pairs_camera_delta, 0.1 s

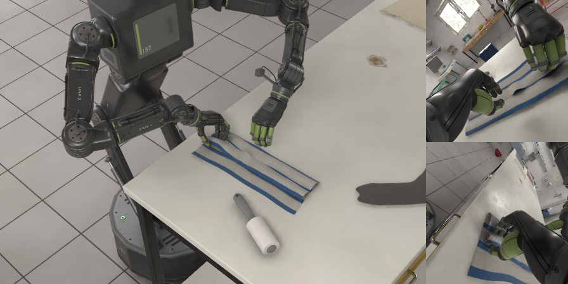R 1 -10 2034, 24 77 59, 71 -55 43, 28, tips 15 25 125, 21 68 125, 4 68 125, -12 69 122, -28 71 109. L 148 -9 1952, -4 84 54, 65 -39 65, 10, tips 15 -34 124, 21 -59 125, 4 -59 125, -13 -60 122, -28 -62 109. Camera 1421, -6 -72 -69

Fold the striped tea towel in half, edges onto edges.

R: position x=-2 y=+1 z=-1 rotation rx=+0.5 ry=+0.2 rz=-0.3 grip=-9 thumb thumb_x=+0 thumb_y=+5 thumb_z=+0 index index_x=+0 index_y=-5 index_z=+0 middle middle_x=+0 middle_y=-5 middle_z=+0 ring ring_x=+0 ring_y=-5 ring_z=+0 little little_x=+0 little_y=-5 little_z=+0 | L: position x=+0 y=+0 z=+0 rotation rx=+0.1 ry=+0.0 rz=+0.0 grip=+1 thumb thumb_x=+0 thumb_y=+0 thumb_z=-1 index index_x=+0 index_y=+0 index_z=+0 middle middle_x=+0 middle_y=+0 middle_z=+0 ring ring_x=+0 ring_y=+0 ring_z=+0 little little_x=+0 little_y=+0 little_z=+0
